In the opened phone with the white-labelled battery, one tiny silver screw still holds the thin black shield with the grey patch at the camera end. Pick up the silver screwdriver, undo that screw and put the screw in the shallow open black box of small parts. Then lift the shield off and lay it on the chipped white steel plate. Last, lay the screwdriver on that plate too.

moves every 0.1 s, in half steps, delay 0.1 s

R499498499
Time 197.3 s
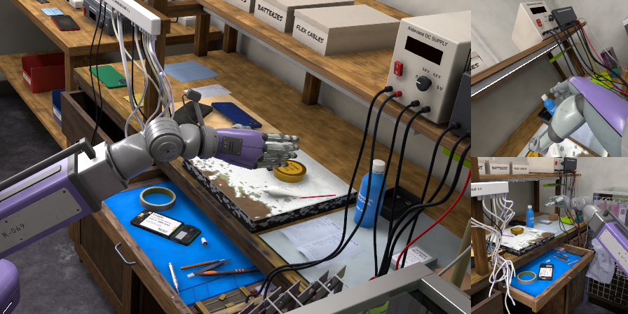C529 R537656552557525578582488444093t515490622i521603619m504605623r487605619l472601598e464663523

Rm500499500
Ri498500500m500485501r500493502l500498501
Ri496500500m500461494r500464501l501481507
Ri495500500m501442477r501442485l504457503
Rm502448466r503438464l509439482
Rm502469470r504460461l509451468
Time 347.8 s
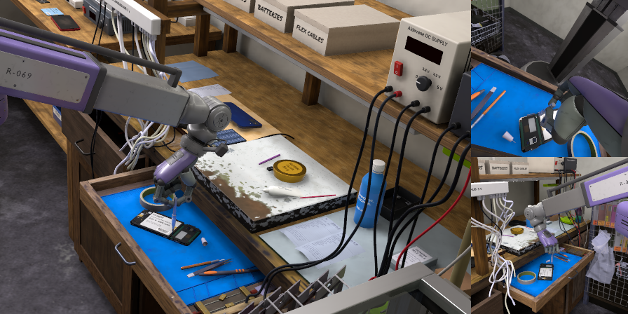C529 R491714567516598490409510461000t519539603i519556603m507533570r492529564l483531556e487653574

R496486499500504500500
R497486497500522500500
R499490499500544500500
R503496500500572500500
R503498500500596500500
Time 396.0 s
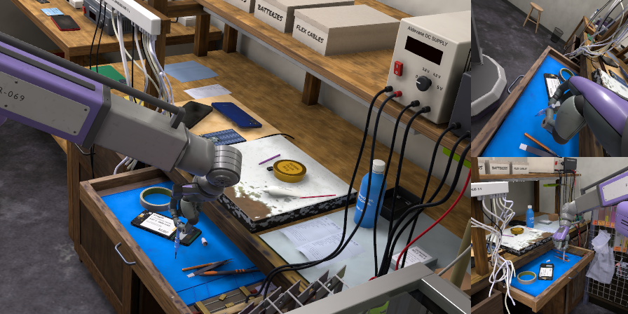C529 R495715548493599487453508588000t517538604i520555603m507532574r492528567l483531559e492654527

R496474516500506500500m500500497r500500497l500500499
R493476530500512500500
R491484542501516499500
R490492547501520499500
R490496549500520497500
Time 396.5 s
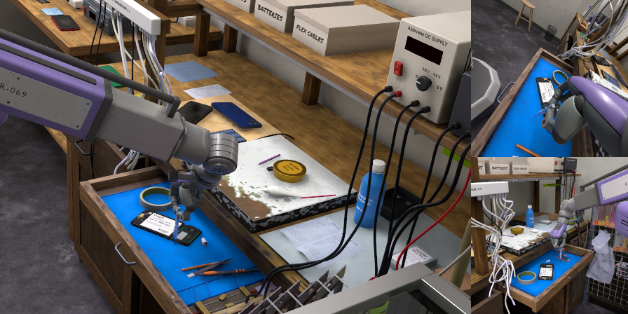C529 R494711555492599488461508592000t517538604i520555603m507532570r492528564l483531557e490650530

R490498547500518497500
R490496541501516499500
R491498531501514499500
R494500523501510499500
R497504514
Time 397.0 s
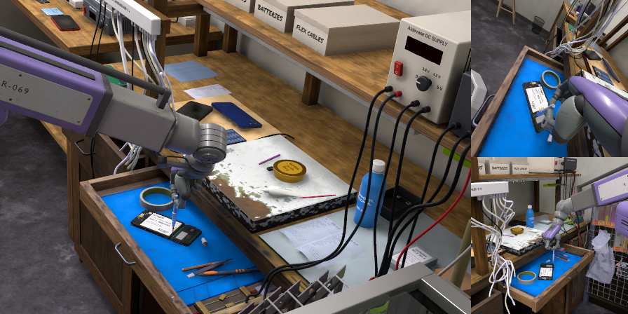C529 R492711565492599489474509596000t517538604i520555603m507532570r492528564l483531557e485649537

R497508506
R499508499
R499504499
hold
hold
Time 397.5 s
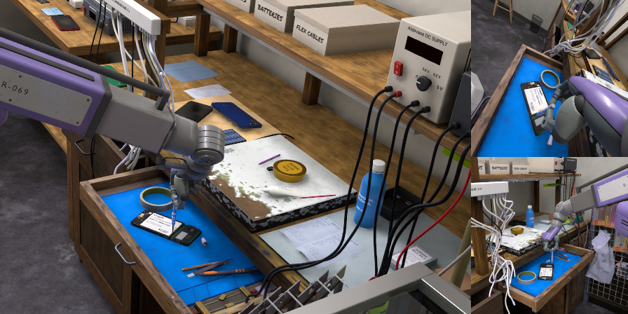C529 R491712567492599489475508597000t517538604i520555603m507532570r492528564l483531557e484651539

hold
R500500497499500499500
R500502497497500497500
hold
R499502499
R499502499
R499502499
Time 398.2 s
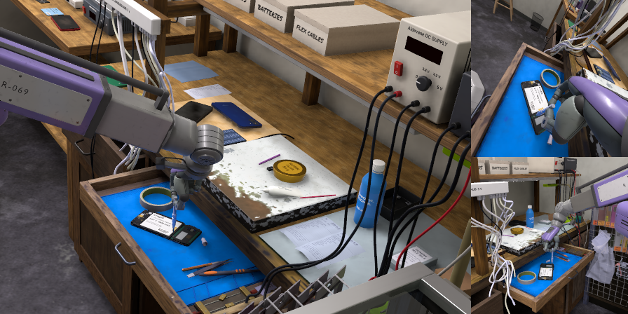C529 R492713566493599488476510596000t517538604i520555603m507532570r492528564l483531557e483651539

hold
hold
R501500499
R501502499500498500500
R500502500500494500500
R499502499500486500500
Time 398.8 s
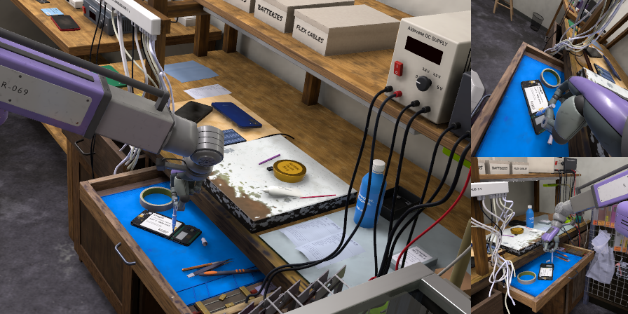C529 R492713566493599488475510596000t517538604i520555603m507532570r492528564l483531557e484651539

R499502499500476500500
R499502499501466499500
R497502500500462500500
R497500500500460500500
R499500501500460500500
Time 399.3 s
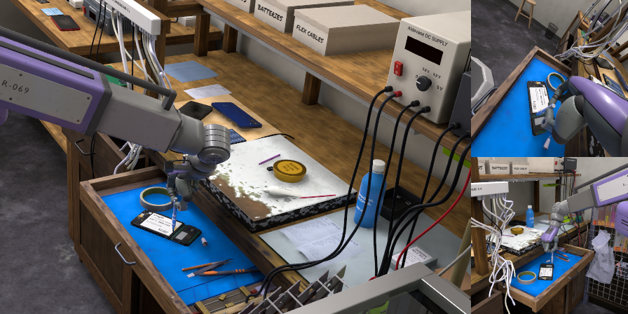C529 R492714566496599487455510589000t517538604i520555603m507532570r492528564l483531557e487652542

R500500500500460500500
R499500499500460500500t504518487i503487491r499501498
R497502500500462500500
R497500500500460500500
R497500500500460500500
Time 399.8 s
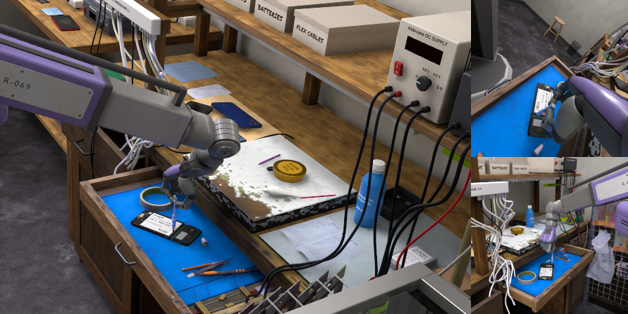C529 R492714567501599487428510569000t518538604i519555603m507532570r492529564l483531557e492652548

R499502499500460500500
R499500499500462500500
R499500499499468501500
R499500501500476500500
R500500500500486500500
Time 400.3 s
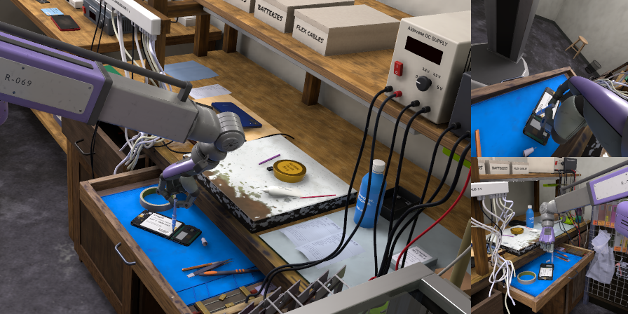C529 R491714567505599488410510542000t519538604i519555603m507532570r492529564l483531557e494652555

R499500499
hold
hold
R497496500
R497492500500504500500
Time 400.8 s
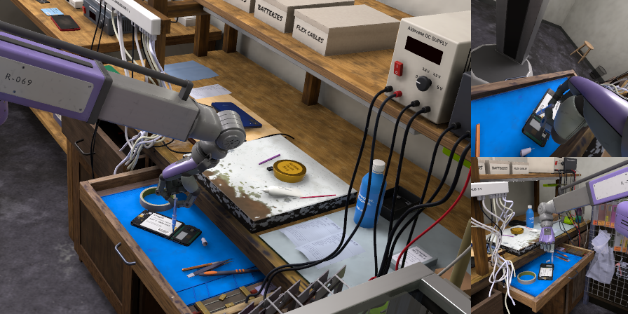C529 R491713567506599488407510536000t519538604i519555603m507532570r492529564l483531557e494652557

R499492499500518500500
R500494497500538500500
R500496497500562500500
R501498496500580500500
R501498496500590500500
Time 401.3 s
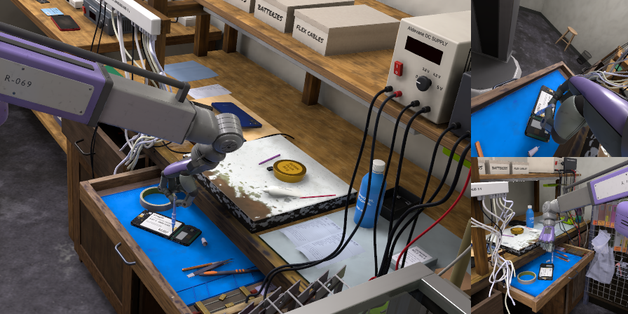C529 R491712567501599486423510564000t519538604i519555603m507532570r492529564l483531557e493651552

R501498496501592499500
R500498497501592499500
R499498496501588499500
R499498496501570499500
R499498496501548499500
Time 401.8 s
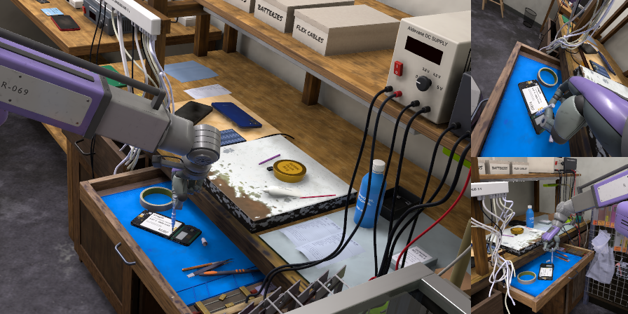C529 R491713566491599489490510599000t519538604i519555603m507532570r492529564l483531557e482650538

R500500497500528500500
R500502497499516499500
R499500499500508497500
R499498499
hold
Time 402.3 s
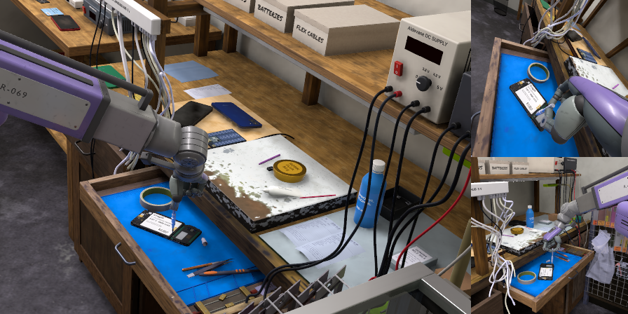C529 R491713566490599491510510599000t519538604i519555603m507532570r492529564l483531557e476650536

R500500500500500500500
hold
R499498499
hold
R500498497
R501500499
R501502499
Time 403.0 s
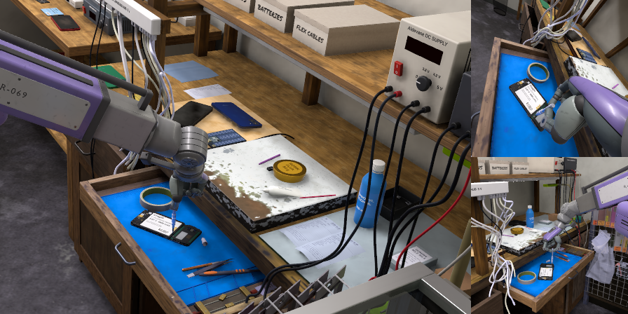C529 R492713566490599491510510599000t519538604i519555603m507532570r492529564l483531557e476650536

hold
hold
Rt501518486r500500499
hold
hold
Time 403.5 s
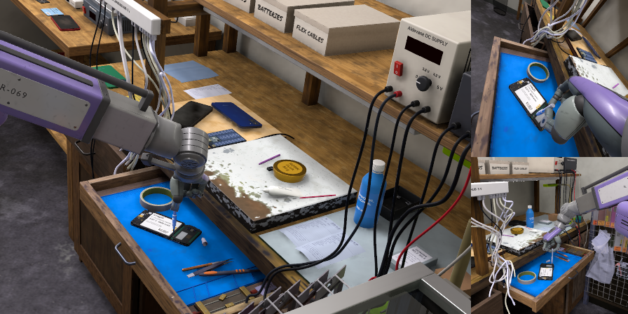C529 R492713566490599491510510599000t518539604i519555603m507532570r492529564l483531557e476651536

R499498499499498499500
R496500499499496499500
R496502499499496499500
hold
R499502499500494500500
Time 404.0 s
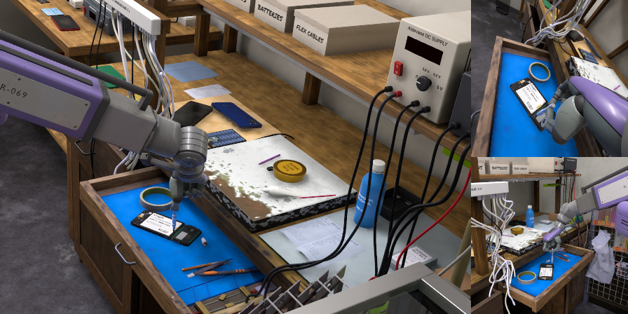C529 R491714566491599490508511599000t518539603i519555603m507532570r492529564l483531557e476651536

R500502500500486500500
R500502500500478500500
R499502499500474500500
R499502499500470500500
R500502500500466500500
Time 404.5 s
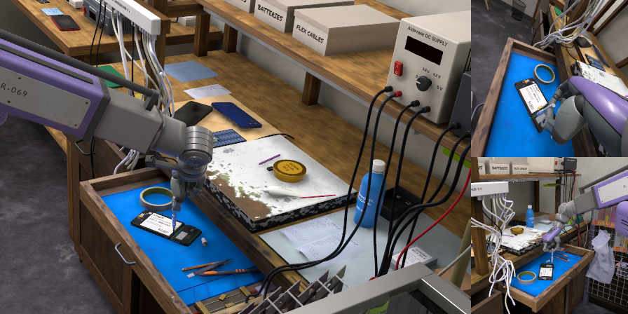C529 R491714566493599489492511599000t518539603i519555603m507532570r492529564l483531557e478651537

R500502500500464500500
R499502499500464500500
R499502499500468500500
R500502500500474500500
R500502500500484500500
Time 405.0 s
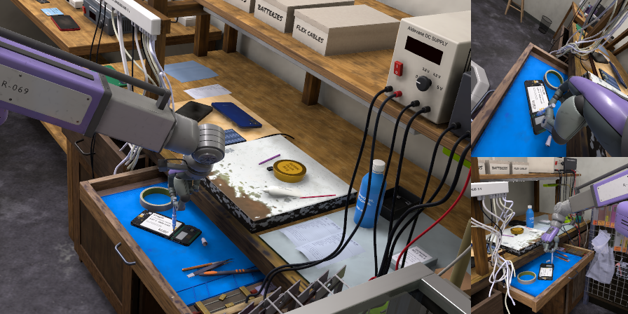C529 R492714566497599487464511593000t518539603i519555603m507532570r492529564l483531557e484651541

R499502499
hold
hold
R499500499
R499496499
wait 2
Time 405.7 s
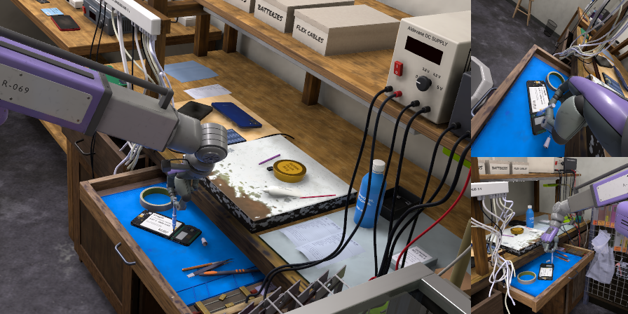C529 R492713566497599487460511591000t518539603i519555603m507532570r492529564l483531557e485651542

hold
R497496500
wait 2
R499498499
hold
R499500499
R499502499
hold
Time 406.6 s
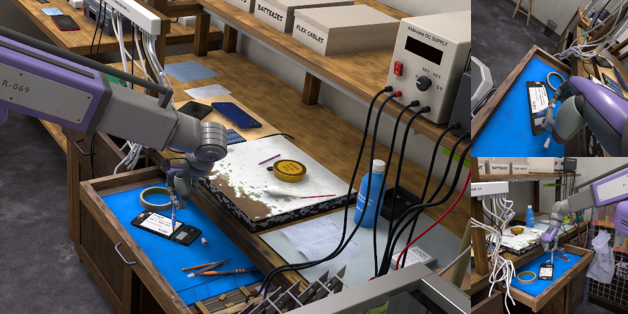C529 R491713567497599487460511591000t518539603i519555603m507532570r492529564l483531557e485651542

R499502499
hold
R499502499
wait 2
R499502499500492500500
R499502499500482500500
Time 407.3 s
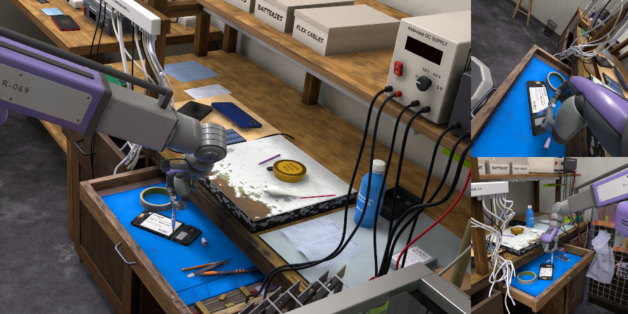C529 R491714567497599487460511591000t518539603i519555603m507532570r492529564l483531557e485651542

R500502500500478500500
R500502500500476500500
R499502499501476501500
R499502499500478500500
R499502499500478500500
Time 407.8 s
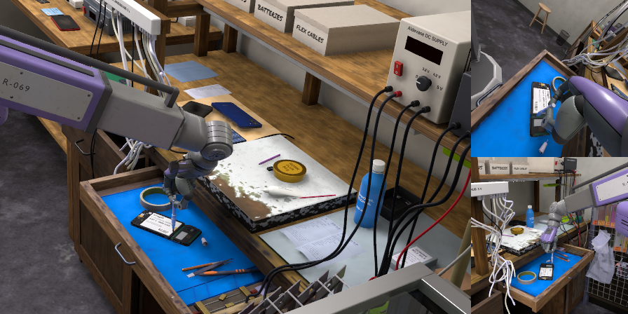C529 R491714567500599487443511581000t518539603i519555603m507532570r492529564l483531557e488652545

R499502499500478500500
hold
R499502499500494500500
hold
hold
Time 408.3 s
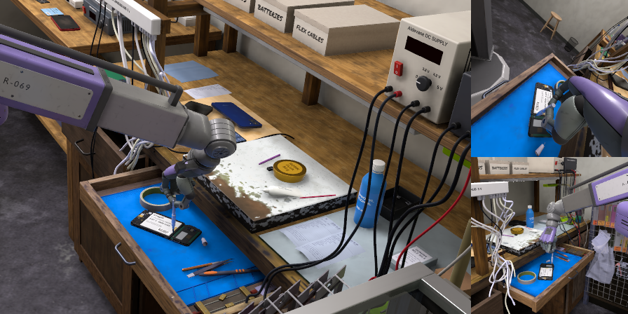C529 R491714567501599487434511574000t518539603i519555603m507532570r492529564l483531557e490652547

R501502499500510500500
R501502499500520500500
R500502497500524500500
R500502497501524499500
R499502499501526499500
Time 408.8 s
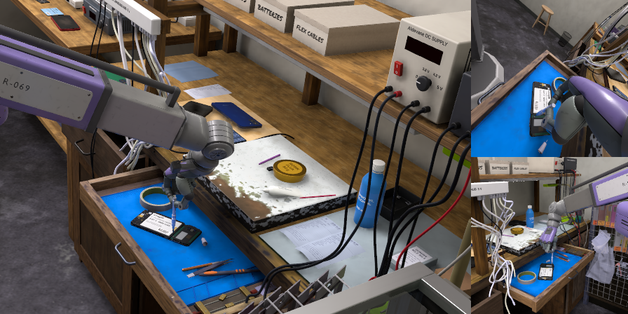C529 R491714567500599486444511582000t518539603i519555603m507532570r492529564l483531557e489652545

R499502499500526500500
R500502497500526500500
R500502497500524500500
R500502497501524499500
R500502497501526499500
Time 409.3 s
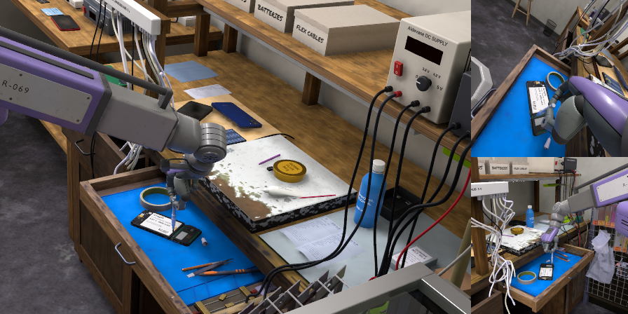C529 R491714567497599487463511592000t518539603i519555603m507532570r492529564l483531557e485651542

R500502497500526500500
R499502499500526500500
R499502499500526500500
R497502497500524500500
R500502497500524500500
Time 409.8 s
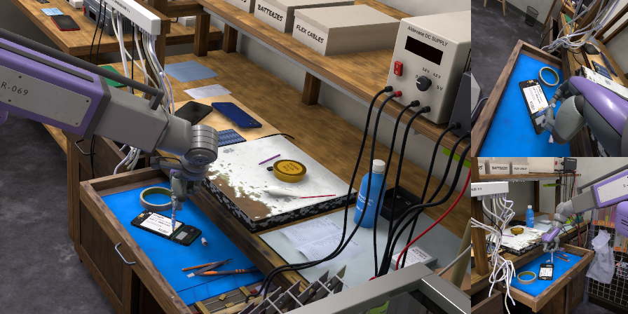C529 R491714567494599488484511598000t518539603i519555603m507532570r492529564l483531557e481651539

R500502497501524499500
R500502497501516499500
hold
R500502497500502500500
hold
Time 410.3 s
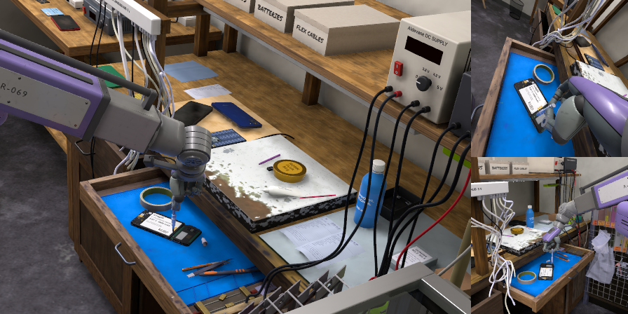C529 R491714567493599489497511599000t518539603i519555603m507532570r492529564l483531557e477651537

hold
R499500499
R499498499
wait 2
R500500500500490500500
R500500500500482500500
R500500500500476500500
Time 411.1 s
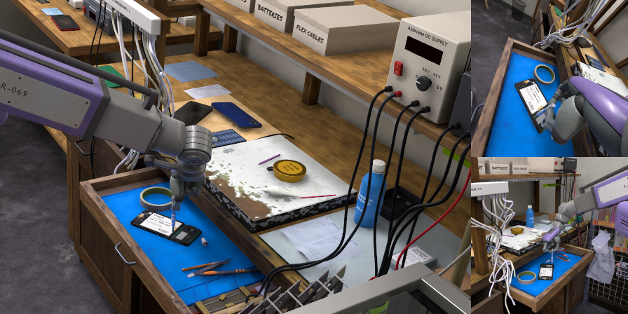C529 R491713567493599489493511599000t518539603i519555603m507532570r492529564l483531557e478651537

R499500499500476500500
R499500499500476500500
R499500499500476500500
R499500499500476500500
R499500499500476500500
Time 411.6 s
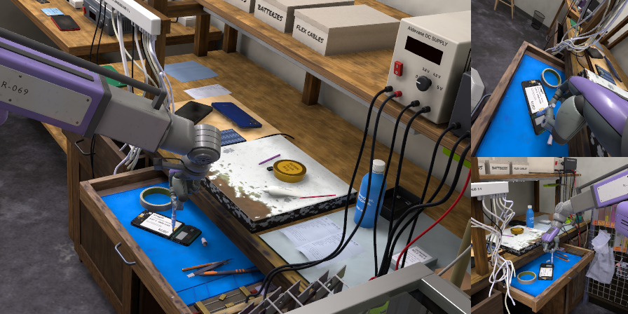C529 R491713567496599487472511596000t518539603i519555603m507532570r492529564l483531557e482651540

R499500499500476500500
R500500500500478500500
R499500499501486501500
hold
hold
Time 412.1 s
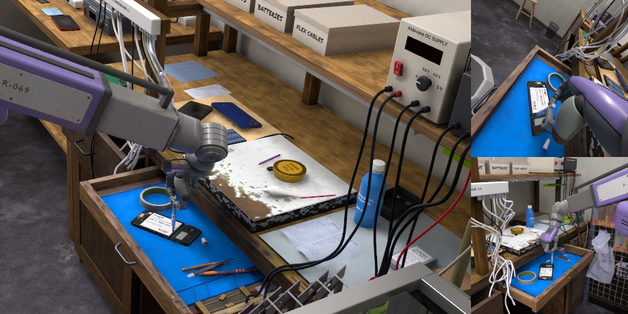C529 R491713567498599487457510590000t518539603i519555603m507532570r492529564l483531557e486651542

hold
R500498500
R500496500
R501496499499500501500
R504496496500500503500
R504498499500500503500
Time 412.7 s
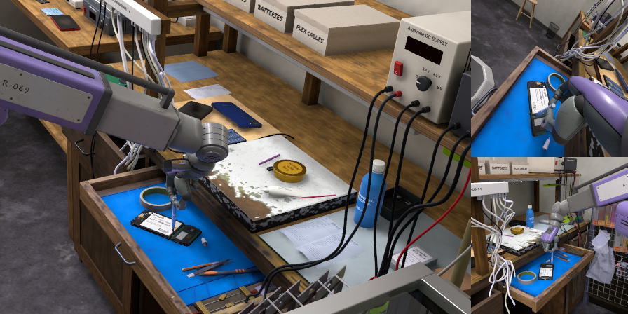C529 R491713567497599487457510590000t518539603i519555603m507532570r492529564l483531557e486651542

R501500499
R499502499
R499502499
R499502499
hold
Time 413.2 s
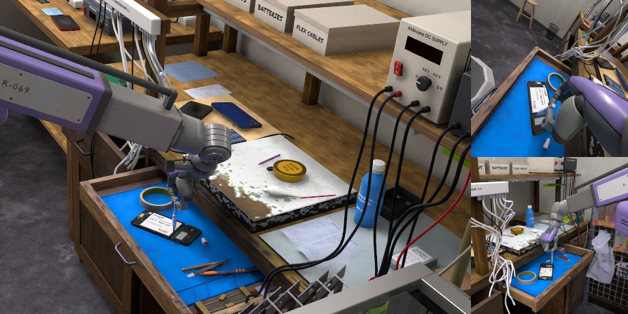C529 R492714567496599487457510590000t518539603i519555603m507532570r492529564l483531557e487652542

hold
R499502499500488500500
R499502499500474500500
R500502500500468500500
R500502500500468500500
R499502499500468500500
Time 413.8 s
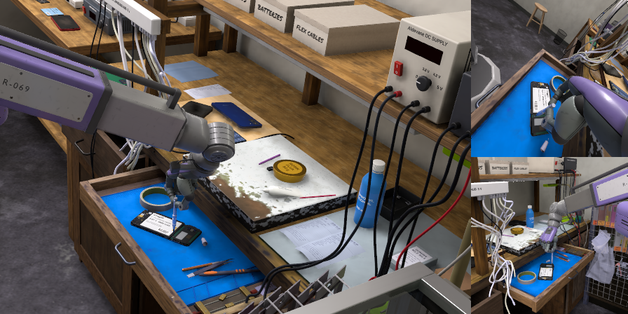C529 R492714567498599486445510583000t518539603i519555603m507532570r492529564l483531557e489652545

R499502499501468501500
R499502499500468500500
R499502501500468500500
R497502500500468500500
R499502499500470500500
